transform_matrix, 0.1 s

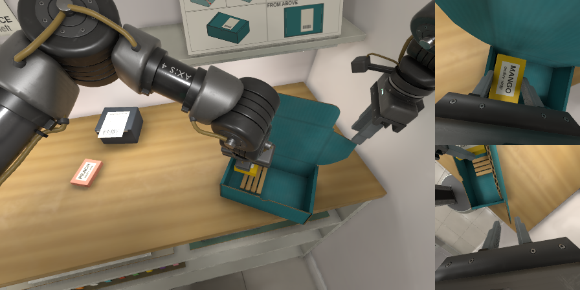R 646 -222 1090, -1 16 -99, 100 2 0, 31. L 571 -4 978, 42 1 -91, 2 -100 0, 57. Base. Camera 226 -60 1471, 57 24 -79, 37 -93 -2
right matrix: -0.016 1.000 -0.007 0.646 0.988 0.017 0.156 -0.222 0.156 -0.004 -0.988 1.090; gripper: 0.031
left matrix: 0.907 0.019 0.420 0.571 0.017 -1.000 0.007 -0.004 0.420 0.000 -0.908 0.978; gripper: 0.057
base: 0.000 0.000 0.000

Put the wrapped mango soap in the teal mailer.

right matrix: -0.016 1.000 -0.007 0.646 0.988 0.017 0.156 -0.222 0.156 -0.005 -0.988 1.089
left matrix: 0.906 0.017 0.424 0.574 0.017 -1.000 0.004 -0.058 0.424 0.004 -0.906 0.979; gripper: 0.052
